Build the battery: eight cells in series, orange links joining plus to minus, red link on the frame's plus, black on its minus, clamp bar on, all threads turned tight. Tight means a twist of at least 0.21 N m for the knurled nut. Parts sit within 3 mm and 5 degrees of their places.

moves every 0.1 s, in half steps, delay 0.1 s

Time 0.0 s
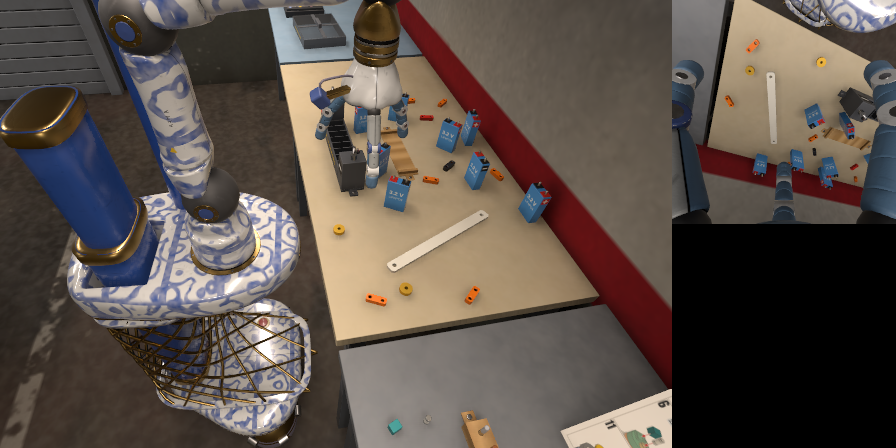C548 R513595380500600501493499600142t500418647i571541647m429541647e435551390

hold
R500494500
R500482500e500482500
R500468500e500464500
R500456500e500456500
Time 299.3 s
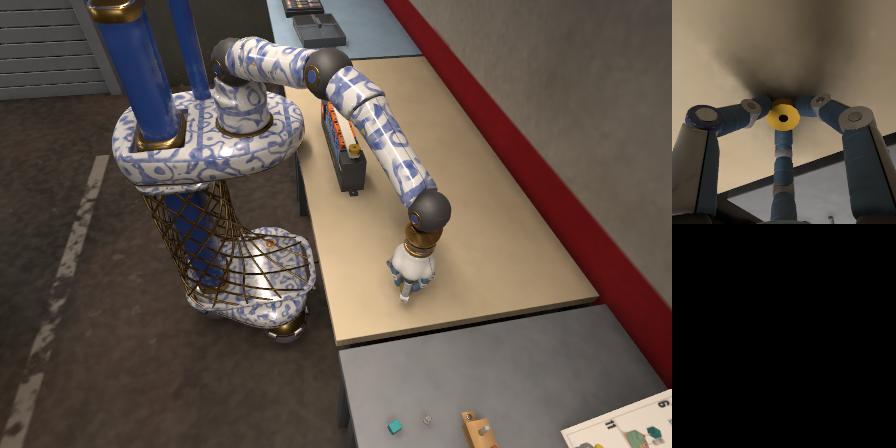C548 R543683368500600500565500424023t500479646i517510646m483509646e499590429

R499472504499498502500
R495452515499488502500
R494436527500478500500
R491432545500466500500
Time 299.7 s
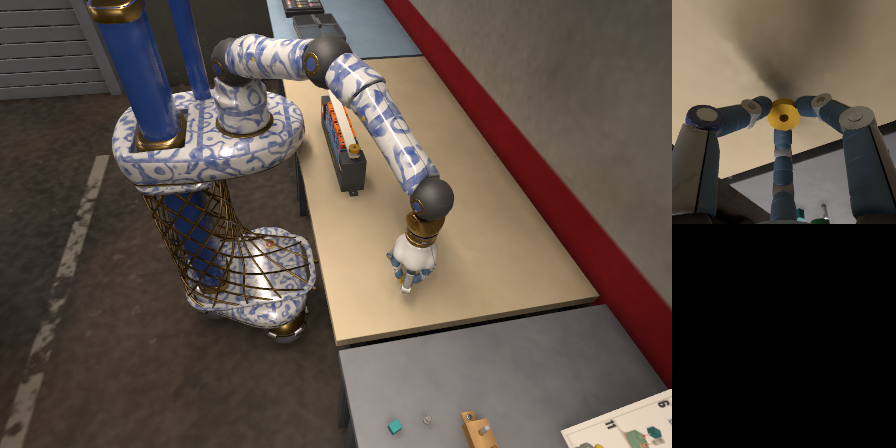C548 R542675370499600499570500429023t500480646i517510646m484507646e498584431

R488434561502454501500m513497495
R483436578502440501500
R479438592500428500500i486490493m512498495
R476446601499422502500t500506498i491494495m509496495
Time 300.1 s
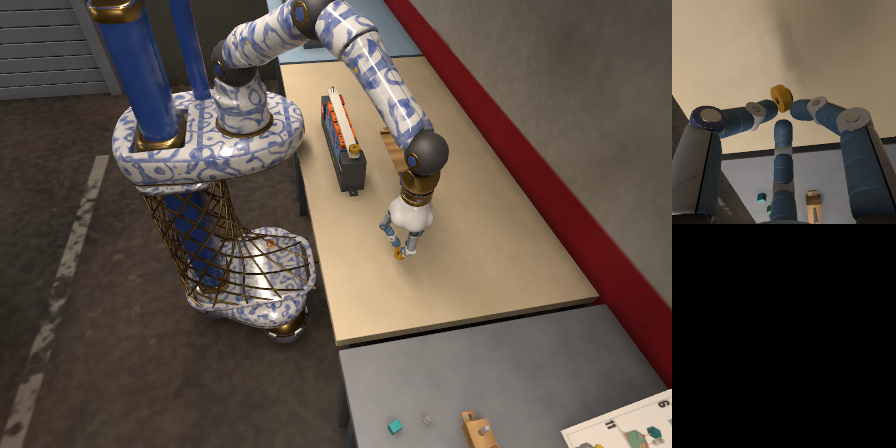C548 R539661384500600499592499460006t500487643i509506642m493505643e493565440

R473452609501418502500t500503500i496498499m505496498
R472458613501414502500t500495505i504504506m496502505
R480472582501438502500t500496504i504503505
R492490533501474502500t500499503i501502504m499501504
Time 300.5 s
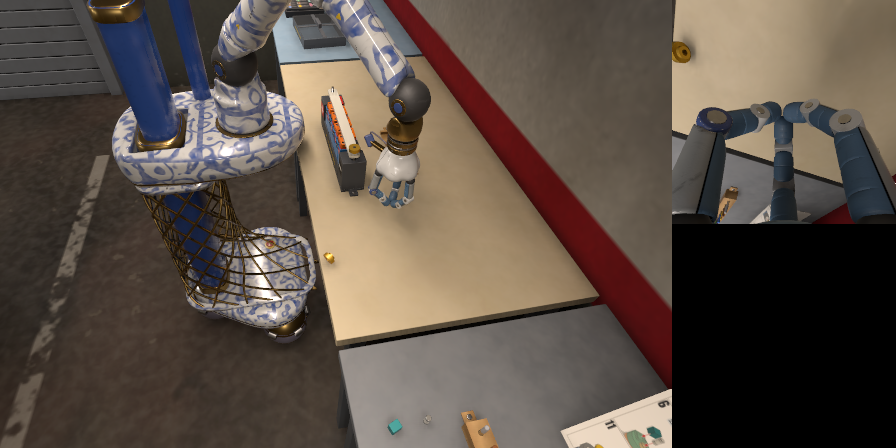C548 R534651407501600499598500520005t500487645i509505645m492504644e482547453

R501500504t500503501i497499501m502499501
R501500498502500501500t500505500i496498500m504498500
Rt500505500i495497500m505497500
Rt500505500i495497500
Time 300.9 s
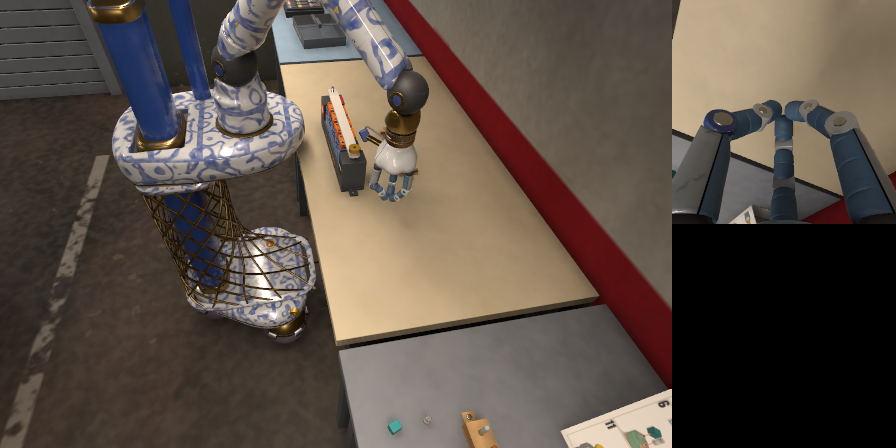C548 R533650409500600499597500526002t500490647i508505647m493504647e480545455

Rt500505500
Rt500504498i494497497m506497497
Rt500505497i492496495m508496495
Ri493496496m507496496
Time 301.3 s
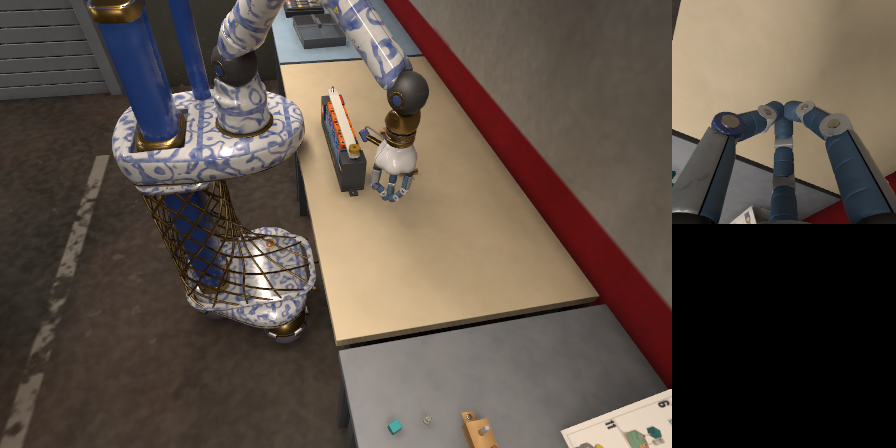C548 R533650409500600500597500525000t500492647i506504648m494503648e480545454

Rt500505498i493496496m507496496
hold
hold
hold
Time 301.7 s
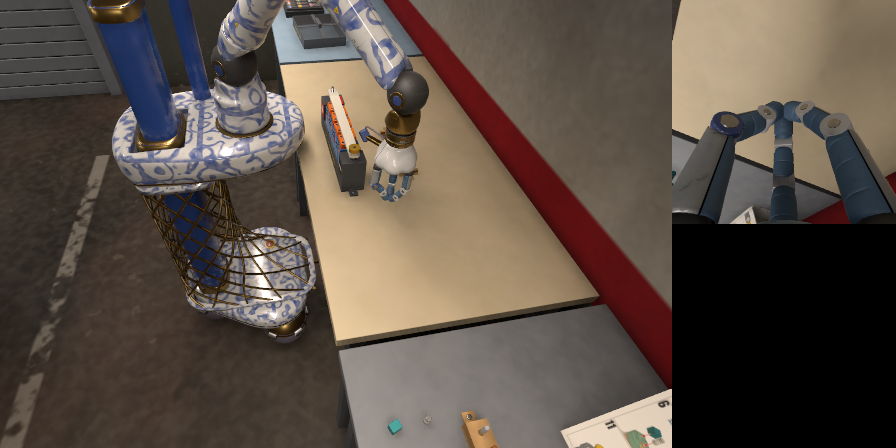C548 R533650409500600500597500525000t500492647i506503648m494503648e480545454

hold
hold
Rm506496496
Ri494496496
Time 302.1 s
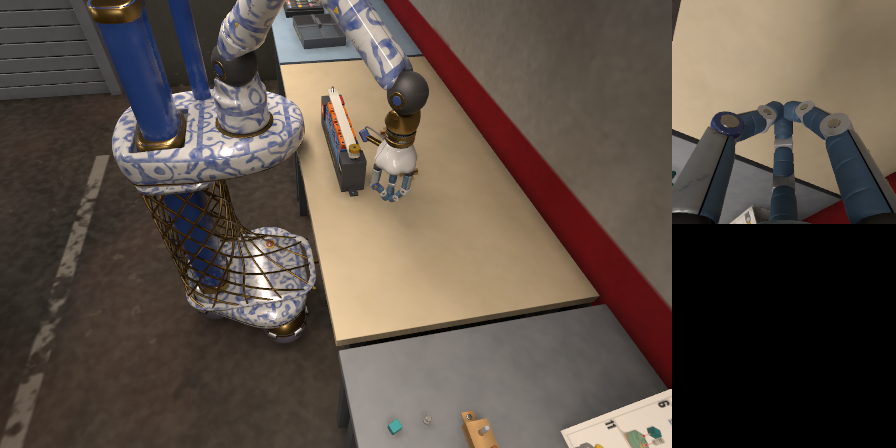C548 R533650409500600500597500525000t500492647i506503648m494503648e480545454

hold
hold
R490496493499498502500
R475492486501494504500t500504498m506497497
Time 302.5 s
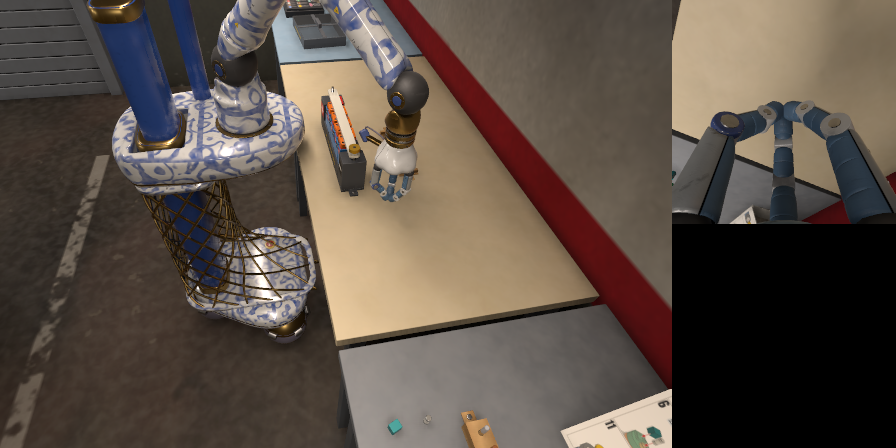C548 R533650409500600500597500526000t500492647i506503647m494503648e480545454

R454486474503488509500t500498499i500500498m499500498
R435480460506484514500t500486500i512507500m488507500
R417476448507480519500t500481500i519511500m481511500
R405474440508478521500t500482500i518510500m482511500
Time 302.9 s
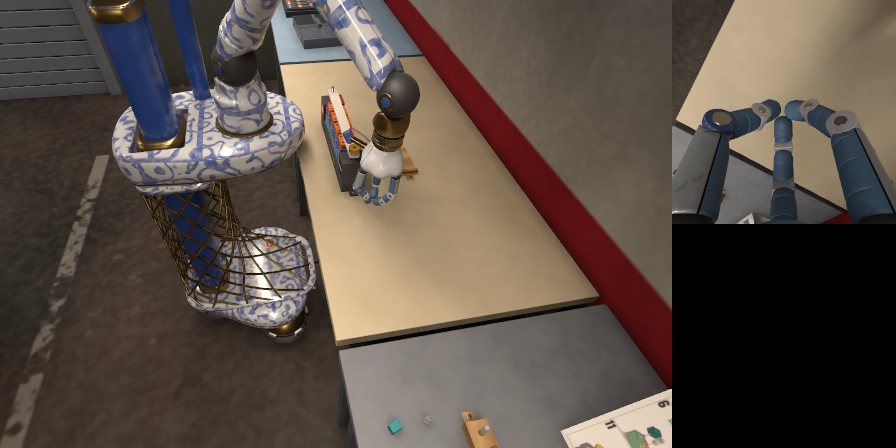C548 R521646402492600503593507535012t500484647i512506647m488506647e477544452

R401472439511476520500
R401470439511476520500m495503500
R403472441511478520500m499501500
R401472441512478522500t500501500i500501500
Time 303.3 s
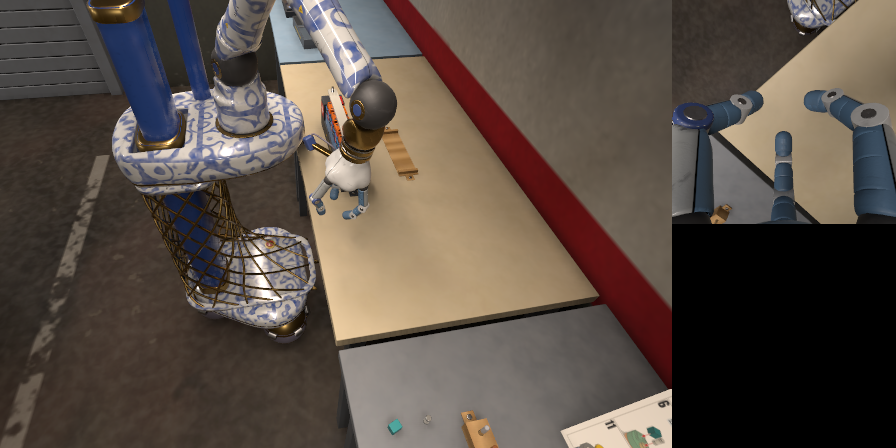C548 R499640390477597508584516552044t500470647i526514647m474515647e473545447

R401472441513478521500t500501500i499500500
R410474446513478519500
R424478454512482516500
R438484463509488513500
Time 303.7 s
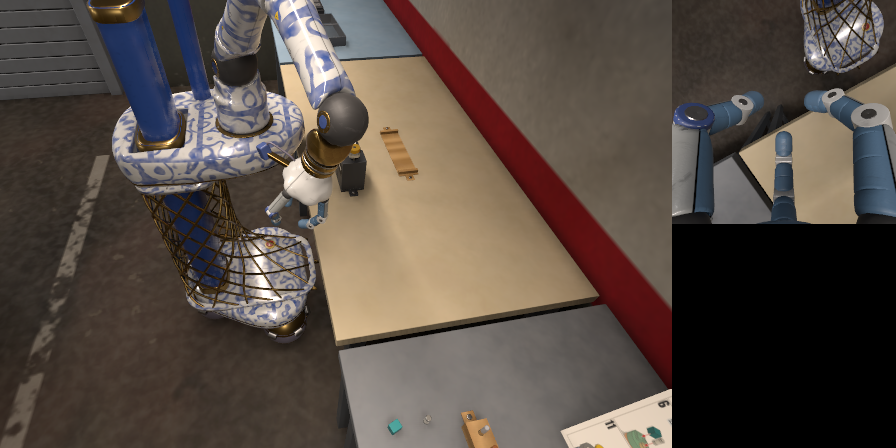C548 R477634378462591513571521567043t500471647i526515646m474515647e469548439

R457488475505492510500
R475492484503494505500
R490496493501496502500
hold
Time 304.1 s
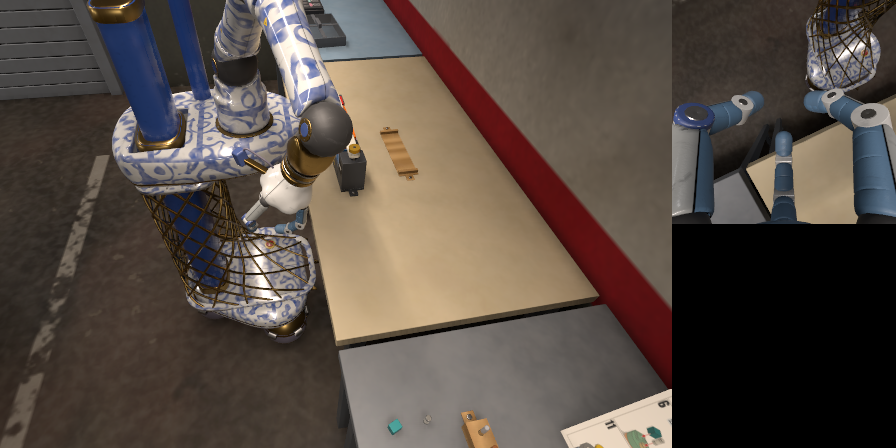C548 R469631373456589514566521572043t500471647i525514646m474515647e468550435

hold
R490504499498504499500
R478508497496508499500
R458514494497516497500
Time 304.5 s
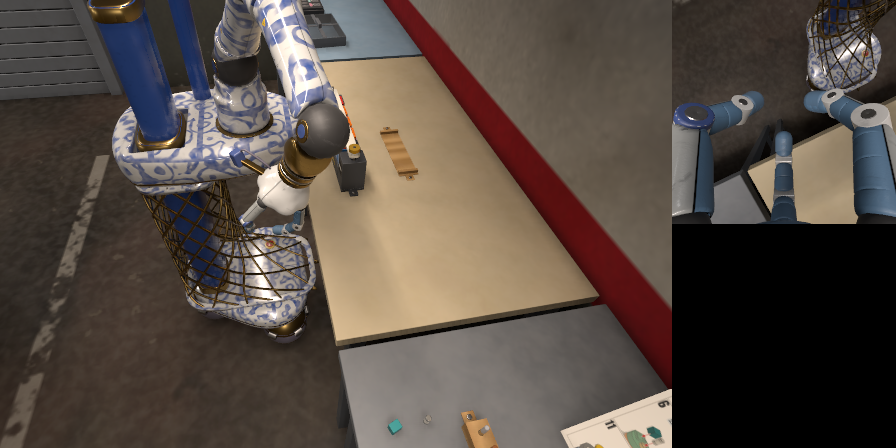C548 R467632372456589514567522571043t500471647i525514646m474515647e467550435

R438520492495522494500
R418528488493530494500
R403532490493536494500
R395536487493538494500
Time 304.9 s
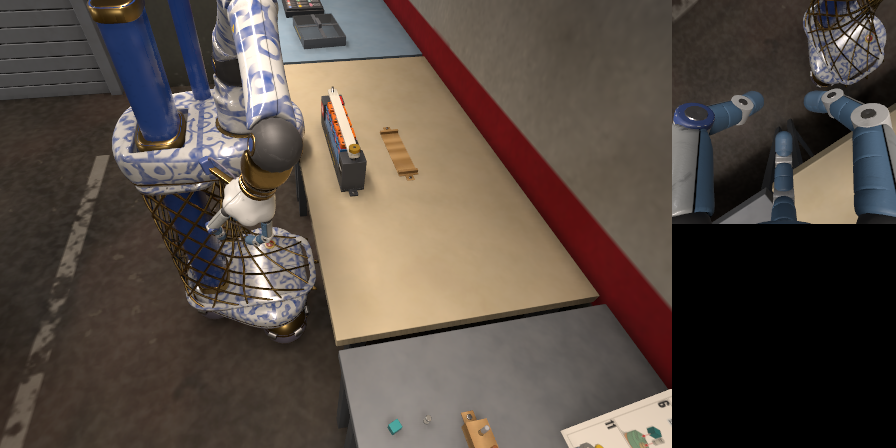C548 R452637371463591518580522555043t500471647i525514646m474515647e462550433

R396536485495538494500
R396536485497538495500
R396536485497538495500
R395536487497540497500
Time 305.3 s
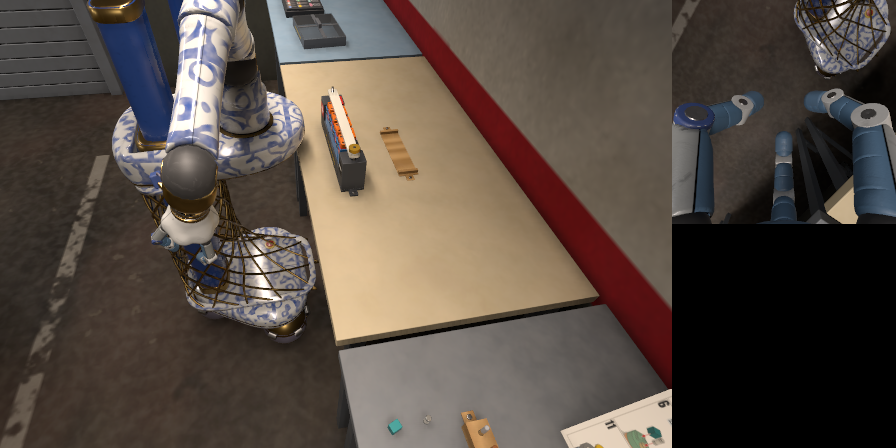C548 R429646368473593525594519529043t500471647i525514646m474515647e452553427

R397534488499540498500
R397536488501538498500
R396536485500538500500
R402534487500536500500
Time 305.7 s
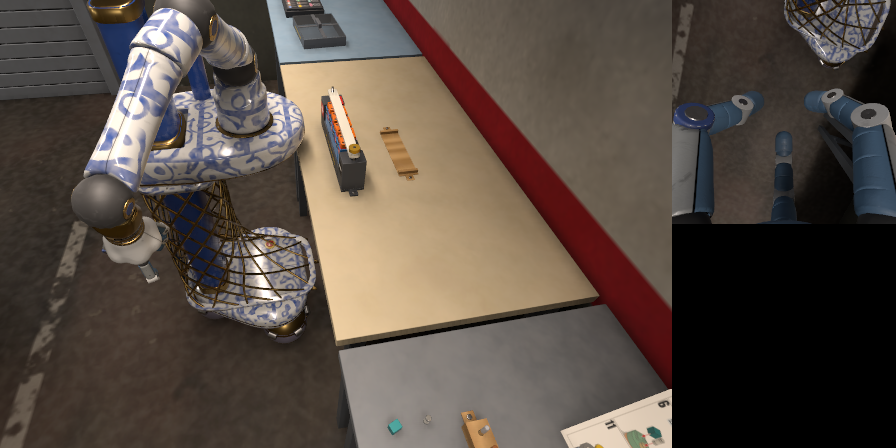C548 R407653365484593532598518499043t500471647i525514646m474515647e440562418

R411532490502534501500
R425526492502528501500
R442520493500520500500
R462512495500514500500
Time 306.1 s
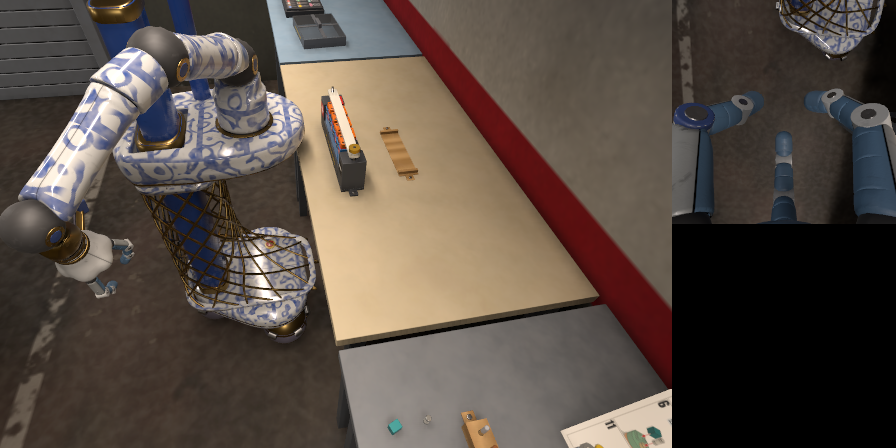C548 R389660363492593536596518476043t500471647i525514646m474515647e427575411

R478508497502508501500
hold
R498500499
hold
